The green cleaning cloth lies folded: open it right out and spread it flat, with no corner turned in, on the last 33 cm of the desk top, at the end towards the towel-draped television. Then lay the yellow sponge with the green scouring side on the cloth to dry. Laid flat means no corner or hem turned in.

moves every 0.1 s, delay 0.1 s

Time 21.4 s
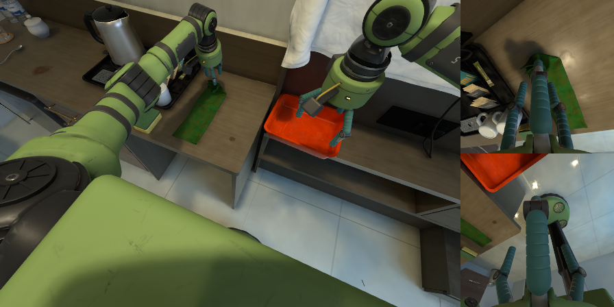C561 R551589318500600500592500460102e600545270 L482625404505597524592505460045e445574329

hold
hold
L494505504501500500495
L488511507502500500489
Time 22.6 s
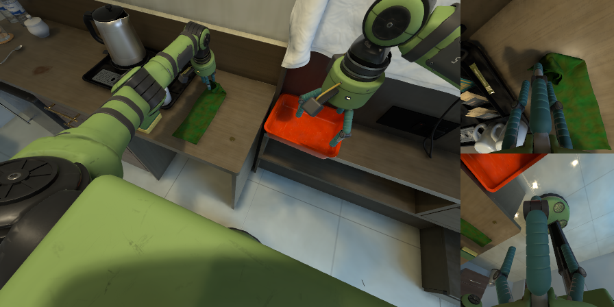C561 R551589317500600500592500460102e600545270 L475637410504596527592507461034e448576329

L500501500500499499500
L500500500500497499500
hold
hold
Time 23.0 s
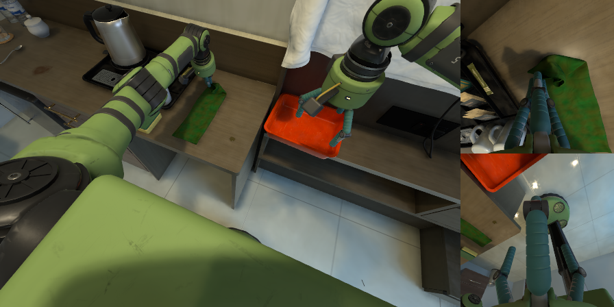C561 R551589318500600500592500460102e600545270 L475638410505596528592506462004e448576329

hold
hold
L501499501
L501499502
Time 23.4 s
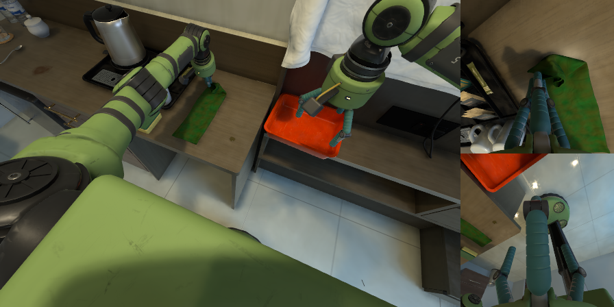C561 R551589317500600500592500460102e600545270 L475638410504596528593506463004e448576329

L502498504
L502498504
hold
hold
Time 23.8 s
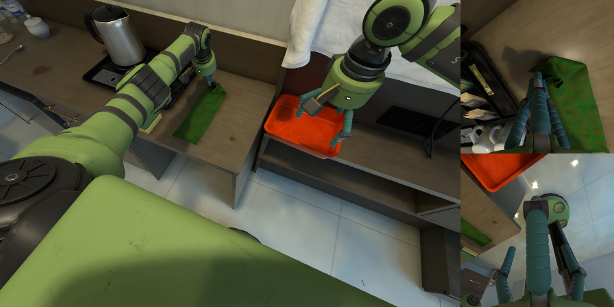C561 R551589317500600500592500460102e600545270 L476637411505596528593506463004e451574329

hold
hold
hold
hold
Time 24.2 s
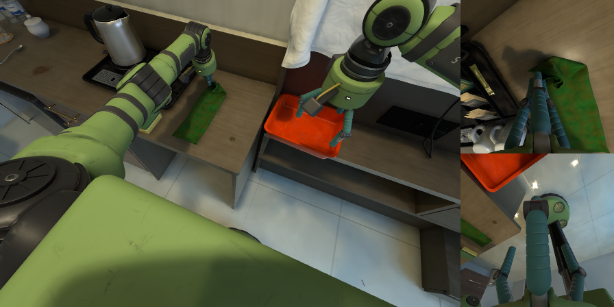C561 R551589317500600500592500460102e600545270 L476637411504596528593506463004e451574329

hold
hold
hold
hold
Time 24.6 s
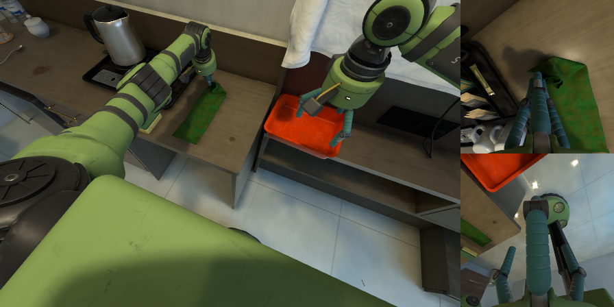C561 R551589318500600500592500460102e600545270 L476637411504596528593506463004e451574329

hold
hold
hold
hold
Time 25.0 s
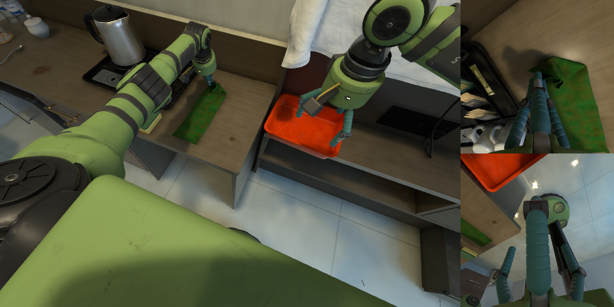C561 R551589317500600500592500460102e600545270 L476637411504596528593506463004e451574329

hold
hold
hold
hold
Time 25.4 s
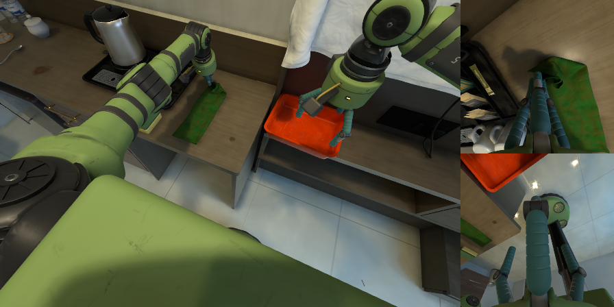C561 R551589317500600500592500460102e600545270 L476637411504596528593506463004e451574329

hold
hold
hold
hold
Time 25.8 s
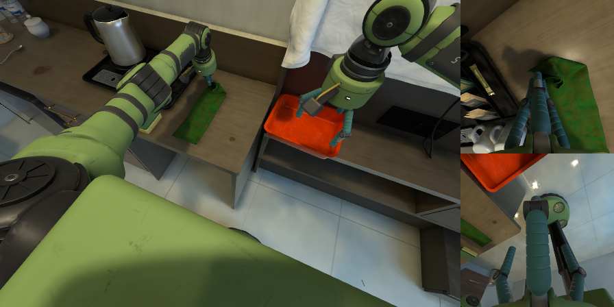C561 R551589317500600500592500460102e600545270 L476637411504596528593506463004e451574329

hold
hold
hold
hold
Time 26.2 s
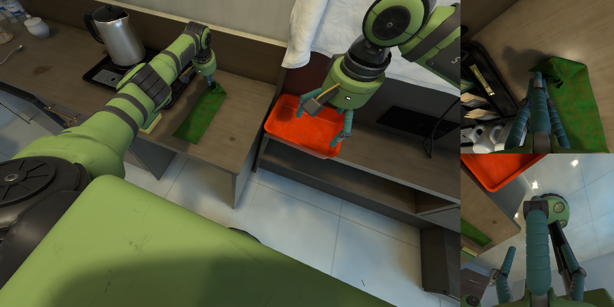C561 R551589317500600500592500460102e600545270 L476637411504596528593506463004e451574329

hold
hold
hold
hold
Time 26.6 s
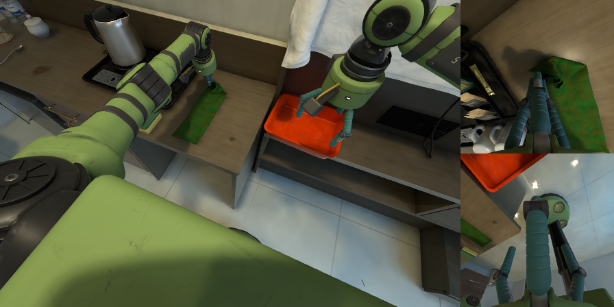C561 R551589317500600500592500460102e600545270 L476637411504596528593506463004e451574329

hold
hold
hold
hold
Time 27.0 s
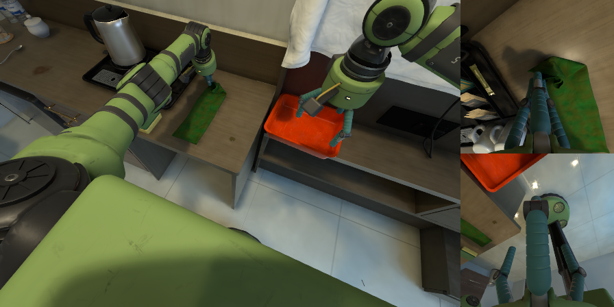C561 R551589317500600500592500460102e600545270 L476637411504596528593506463004e451574329

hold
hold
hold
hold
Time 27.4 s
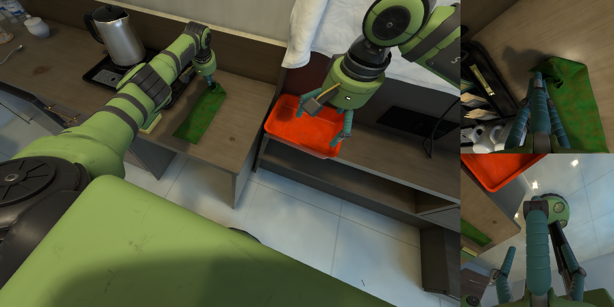C561 R551589317500600500592500460102e600545270 L476637411504596528593506463004e451574329

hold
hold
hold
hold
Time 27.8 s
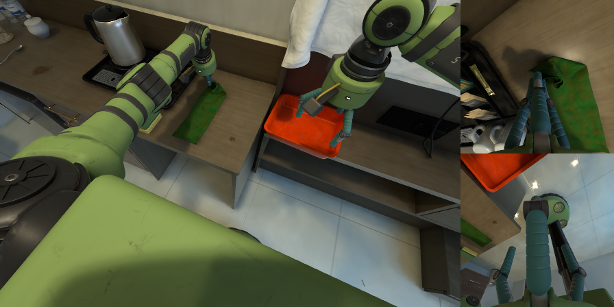C561 R551589317500600500592500460102e600545270 L476637411504596528593506463004e451574329

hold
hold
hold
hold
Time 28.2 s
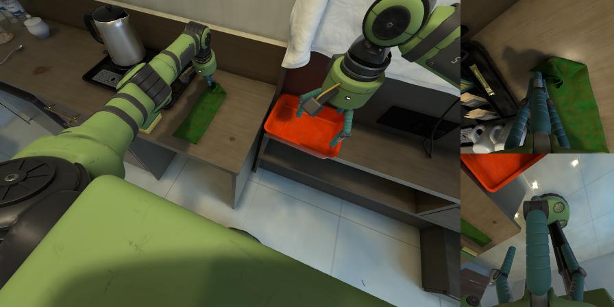C561 R551589317500600500592500460102e600545270 L476637411504596528593506463004e451574329

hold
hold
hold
L501500504503500500500
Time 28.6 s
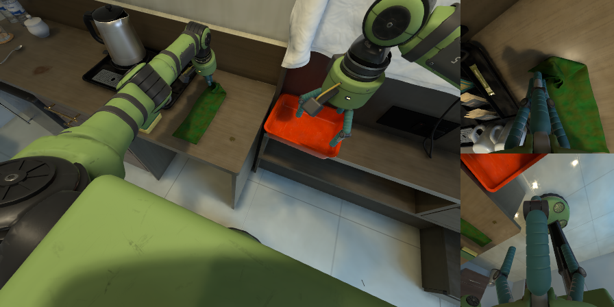C561 R551589317500600500592500460102e600545270 L476637411504596528593506463004e451574329

L502499509507501499500
L503499514511501499500
L503499516513502498500
L504502517514502498500
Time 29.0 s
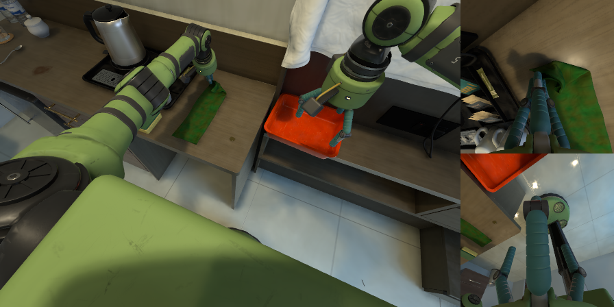C561 R551589317500600500592500460102e600545270 L476637413505594534592508463004e450576329

L504504516513501498500
L505508515512501498500
L504509514511500498500
L504510512509500498500
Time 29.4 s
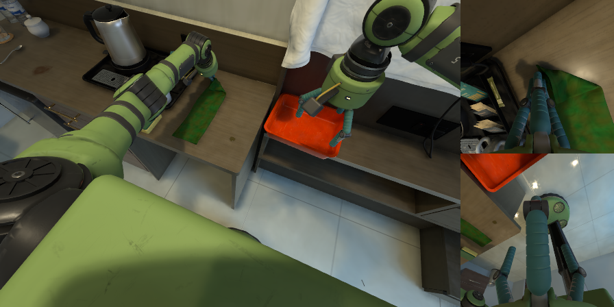C561 R551589318500600500592500460102e600545270 L478638420508587549592512463004e448579327

L503508509507500499500
L502505506505500499500
L500502503503500500528
L500498501501500500500
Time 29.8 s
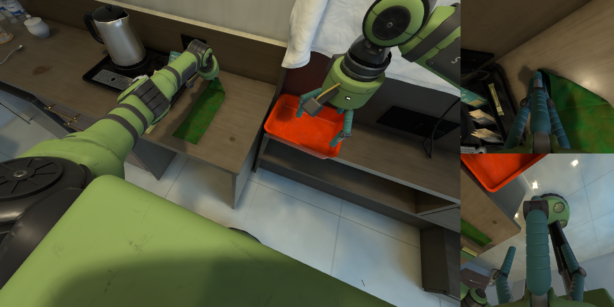C561 R551589317500600500592500460102e600545270 L479641422510583555592514464004e449581327

L500494501501500500500
L501496502503500499500
L502499506506500499500
L504499509509500498500
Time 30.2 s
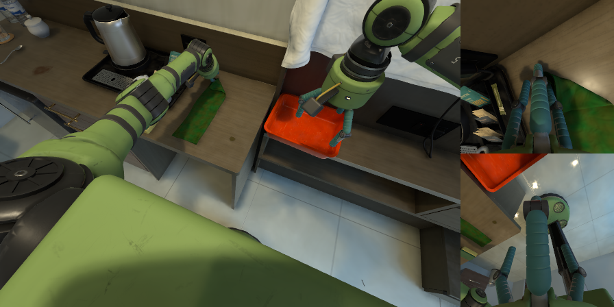C561 R551589318500600500592500460102e600545270 L479639423510581558592514464032e448581326

L505500510510500498500
L505500511511500498500
L505498511511500498500e497504498
L504487509509500498500
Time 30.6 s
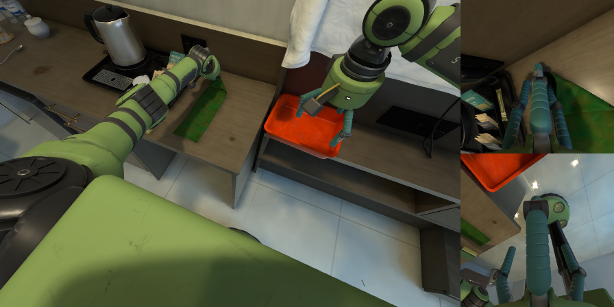C561 R551589318500600500592500460102e600545270 L480639427512573567593516466032e447583325

L503472505
L502458498500500499500
L502453489494500501500
L503466479487501502500
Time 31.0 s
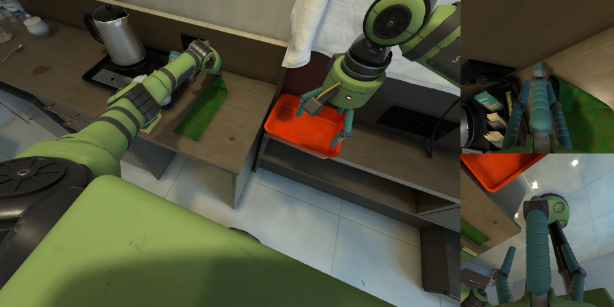C562 R551588317500600500592500460102e600545269 L482631428513569571593517467032e443582325

L506483472481501503500
L507498467477501503500
L507503466476501503503
L507504466477501503500
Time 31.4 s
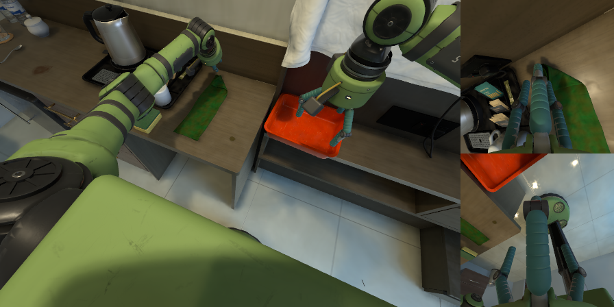C561 R551588318500600500592500460102e600545270 L483623418511583554592512463032e441578327

L506503469479500503500
L505502475483500503500
L504502482488500502500
hold
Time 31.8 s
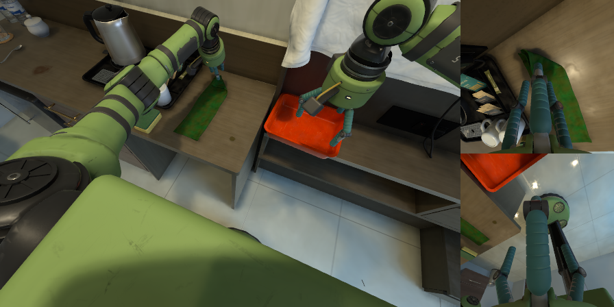C561 R551588318500600500592500460102e600545270 L485624409508593536592507461035e445575329

hold
L500500499499500500500
hold
hold
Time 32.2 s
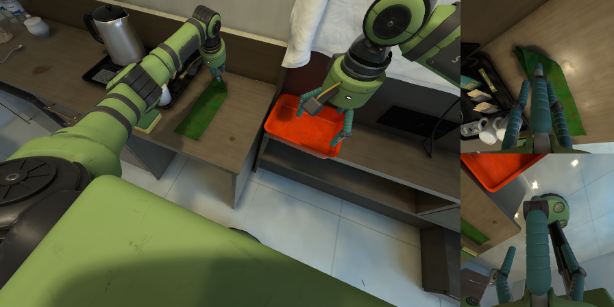C561 R551588317500600500592500460102e600545270 L485624407507595530592506461035e446574329

hold
L499503501500497499497
L497506503500493497496
L495509505500488494500
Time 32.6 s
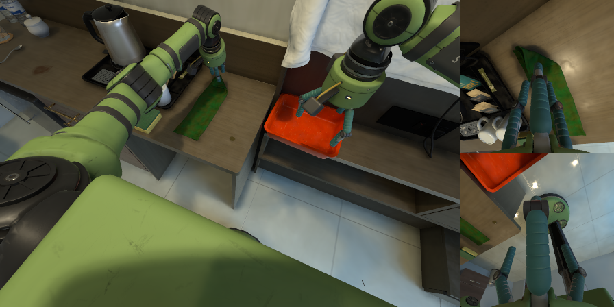C561 R551588317500600500592500460102e600545270 L485625407507595530592505462031e446574329

L494512507500484492500
L493514508500481491500
L492515509500480491495
L492514509500480490500
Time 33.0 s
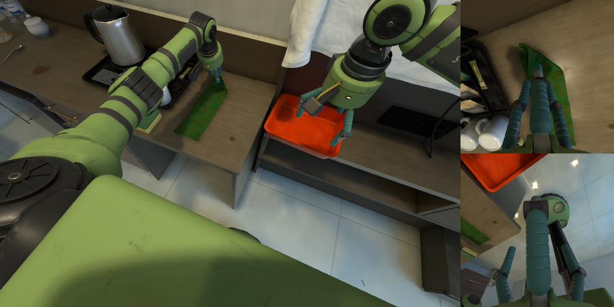C561 R551588317500600500592500460102e600545270 L483628409510594531597498477031e446576329

L492514509500480490500
L493513508500482491500
L494513507500485492500
L496515505500489495500
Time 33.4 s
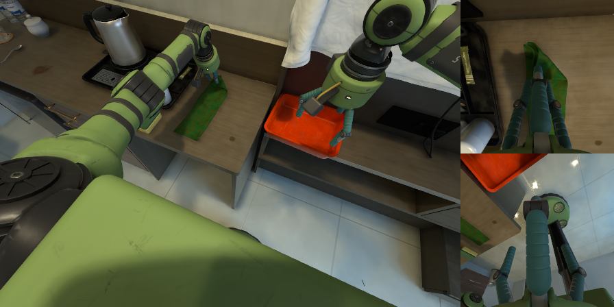C561 R551588317500600500592500460102e600545270 L481633412513593534599485503026e447577328

L498518503500493497500
L500519501
L500518500
L499512500
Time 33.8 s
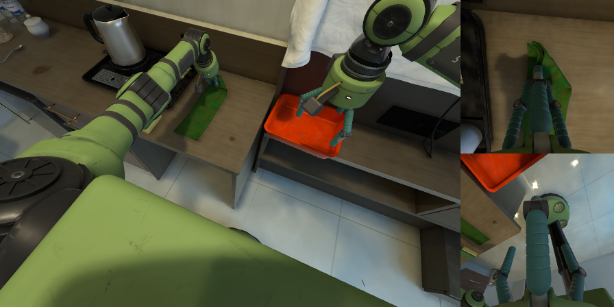C561 R551588317500600500592500460102e600545270 L480639413514593535598481511026e449578328

L499506500500500500474
L500503499500499499500
L501503500500498499500
L500501501500498499500
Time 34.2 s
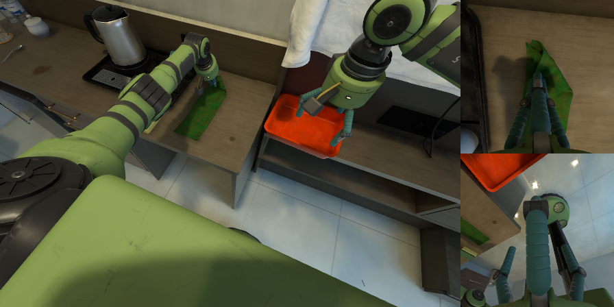C561 R551588318500600500592500460102e600545270 L480641413514592535597481512004e450579328

hold
hold
L500500500
L501495500
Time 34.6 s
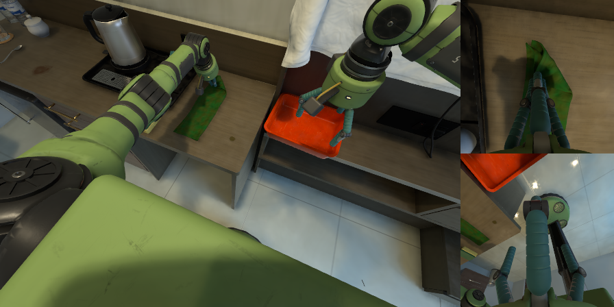C561 R551588318500600500592500460102e600545270 L480641413514592536597480513004e450579328

L502490500
L504483500
L505479500500500500500
L504483500
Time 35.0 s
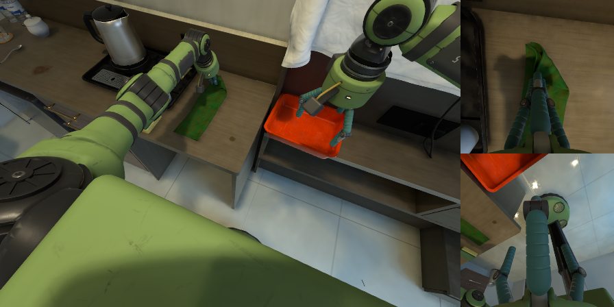C561 R551588317500600500592500460102e600545270 L481638413514592535597480513004e449579327

hold
hold
L500500500
hold
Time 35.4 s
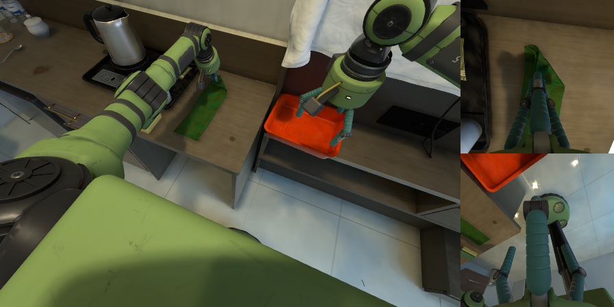C561 R551588317500600500592500460102e600545270 L481635413514593535597480513004e448578328

hold
hold
L502499501500497499500
L504498501500493498500
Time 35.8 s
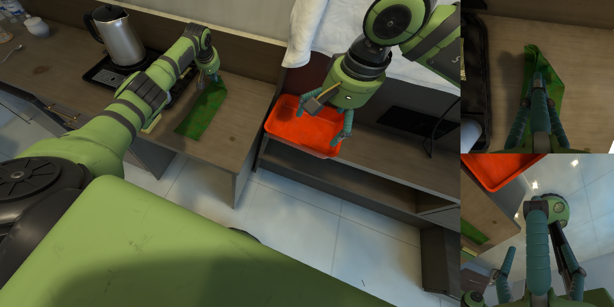C561 R551588318500600500592500460102e600545270 L481635413514593535597480513004e448578328

L507497502501488497500
L508496503501484496500e502498499
L509496503502481495500
L511495504502480494500
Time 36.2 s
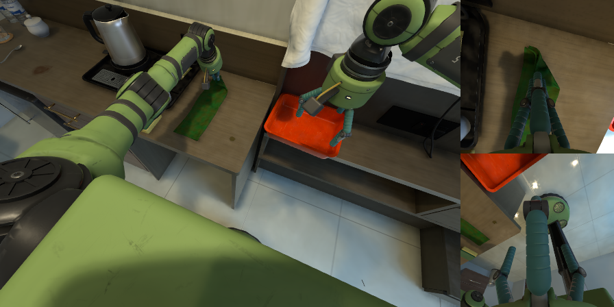C561 R551588318500600500592500460102e600545270 L483634414512592538593477527004e449578328

L513496504503480492500
L516498505503481491500
L517501506504482489500
L518503506505482488500
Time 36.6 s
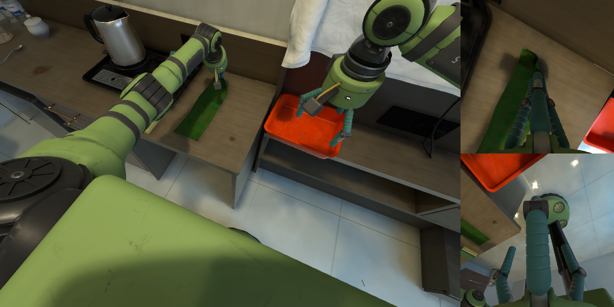C561 R551588317500600500592500460102e600545270 L488633415511589544582467547004e451579328

L517508506504482487500
L516512505504483487500
L513513505503485489500
L510514504502487490500
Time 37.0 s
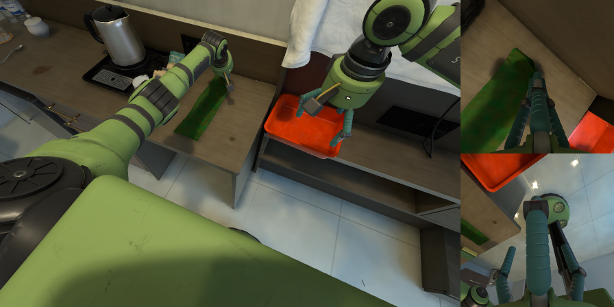C561 R551588317500600500592500460102e600545270 L494635417514585550565454560003e454581326

L507512503501488491500
L505511502501489492500
L504508501500491494500
L502506501500493495500
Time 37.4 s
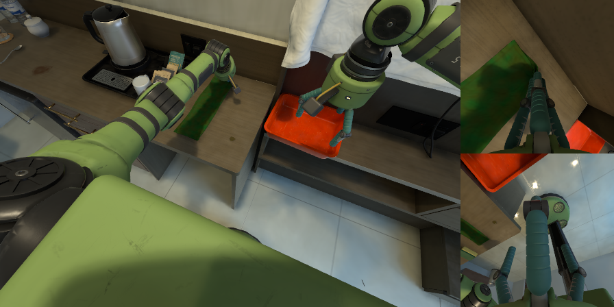C561 R551588317500600500592500460102e600545270 L496639418515583553552447567003e457583325

hold
L501502500500498499527
L500499500
L501496500500500500500
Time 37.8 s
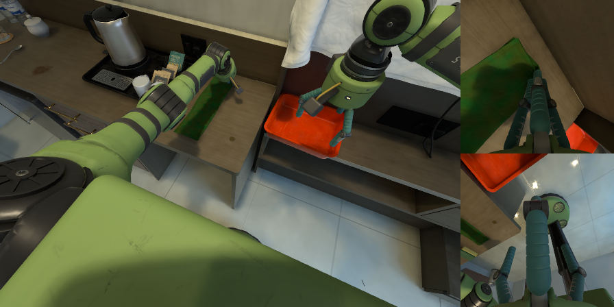C561 R551588318500600500592500460102e600545270 L497641418516583554546445570019e459583325

L503497501502500499500
L508498505506501497500
L513500507509501496500
L515499507510501496500
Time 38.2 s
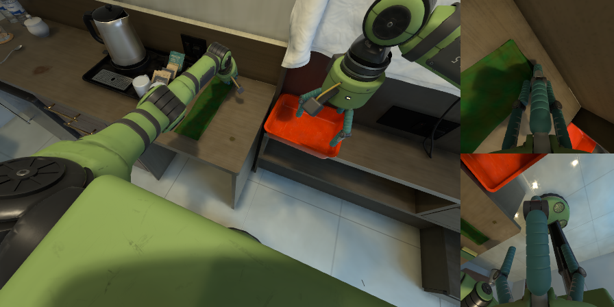C561 R551588317500600500592500460102e600545270 L498639419517580557545442568030e458584324

L515494505509501497500
L511486504506502499500
L505471499502505503500
L498459494498508507500
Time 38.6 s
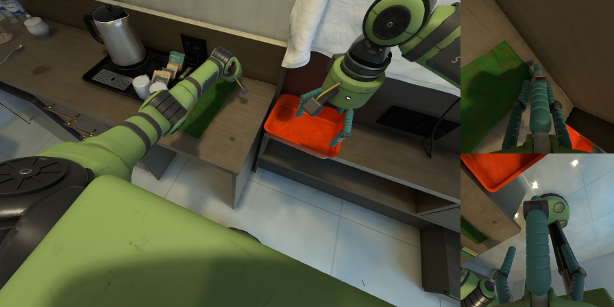C561 R551589317500600500592500460102e600545270 L503637421520574564544435561030e458586323

L490461486495511511500
L483473479493514514497e473492505
L478488474493516515500
L476498472493517515500
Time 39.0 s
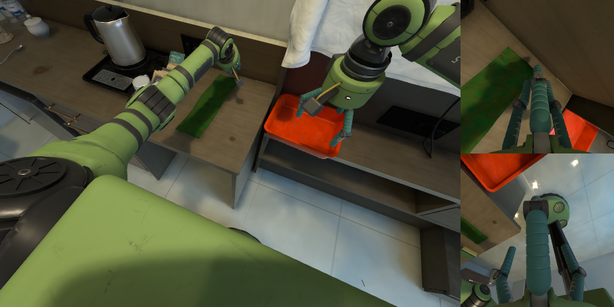C561 R551588318500600500592500460102e600545270 L500625417519578559557442558028e452584325

L474503471493517514500
L474504471492518514500
L474504471492518513500
L474504471492519513500
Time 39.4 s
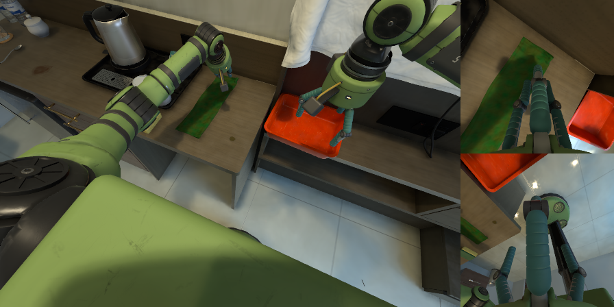C561 R551588317500600500592500460102e600545270 L491625407515586548579460547027e441584324

L474505471492519512500
L474504471492519512497
L474504471492519511500
L474504470492519510500
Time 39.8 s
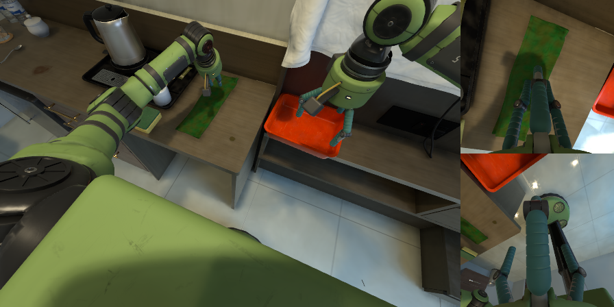C561 R551588317500600500592500460102e600545270 L482626397512592537592476531024e432584323

L474503471491519510500
L475503471491519509500e476491495
L475503471491520509500
L475503471491520508500
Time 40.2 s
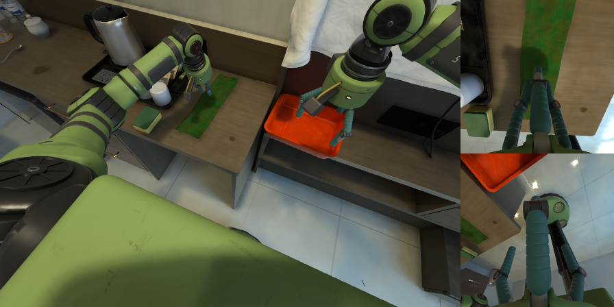C561 R551588318500600500592500460102e600545270 L475627388509596527598487513024e424582321

L475503471491520507500
L475503472491520507497
L475503471491520506500
L475503472490520506500
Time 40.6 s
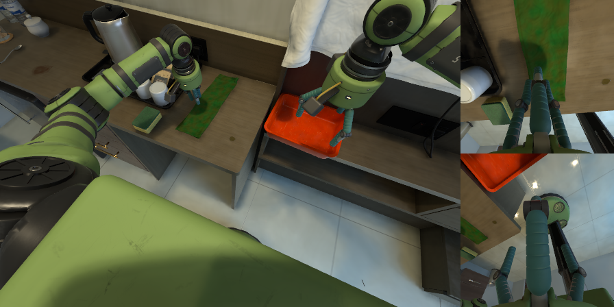C561 R551588318500600500592500460102e600545270 L465628377505599515599497487021e416579318

L476502473491519505500
L478502476491517504500
L483502481493514503500
L489501486495510502500
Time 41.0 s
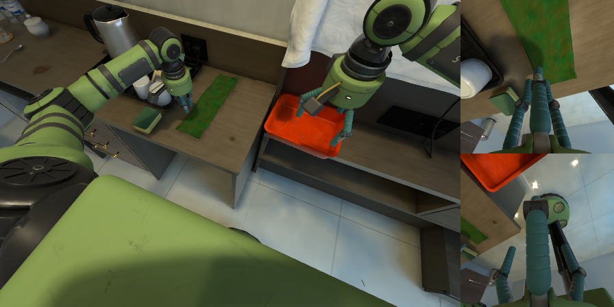C561 R551588317500600500592500460102e600545270 L458629369501600505595500468021e409577315

L494500493
L497500497
L499500499499500500500
hold
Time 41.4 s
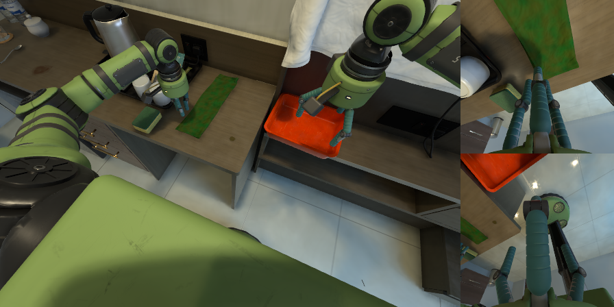C561 R551588317500600500592500460102e600545270 L455629365500600500592500460021e407576314

hold
hold
L499509498501500501500
L498519495501501502500
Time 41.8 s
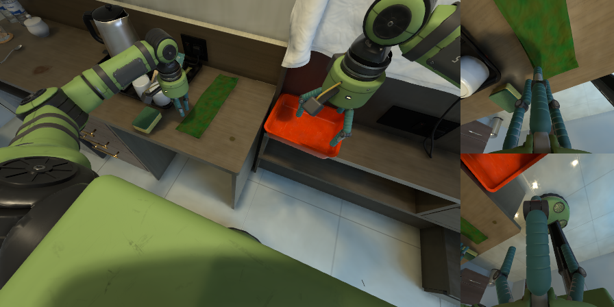C561 R551588317500600500592500460102e600545270 L455629365500600500592500460021e407576314

L497528492501501503500
L498530491501501503500
L499526493
L499521495501500501500
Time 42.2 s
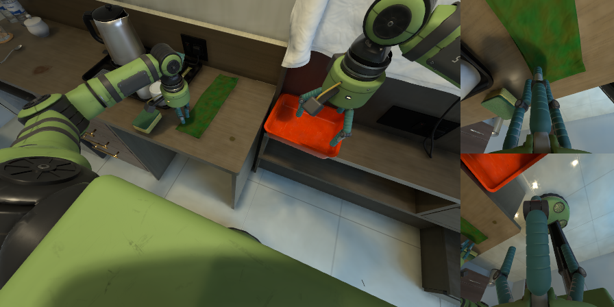C561 R551588317500600500592500460102e600545270 L454637363497600501591503459021e407579312

L499515497
L498510496
L496506491
L493503485
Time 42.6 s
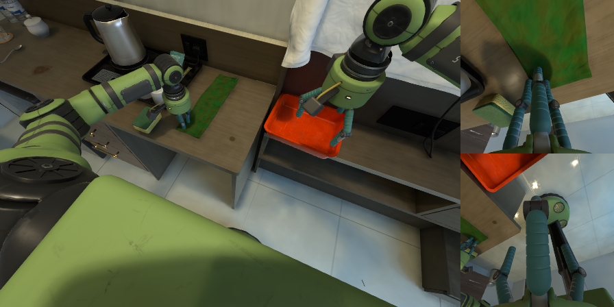C561 R551588317500600500592500460102e600545270 L453643362496600502591504459021e407580311

L492503481
L492503481
L494503487
L496503492499500501490
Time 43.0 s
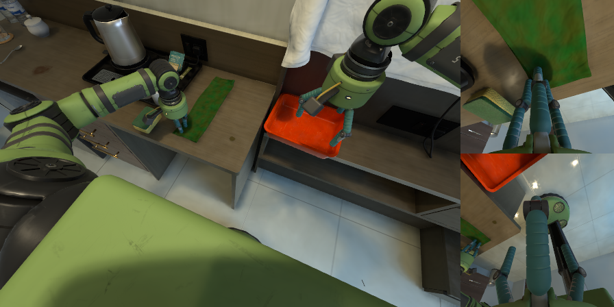C561 R551588318500600500592500460102e600545270 L451643357496600503591504459021e402579309

L498503497499499501490
L498503499500498501492
L499502500500498500494
L499502500500498500495
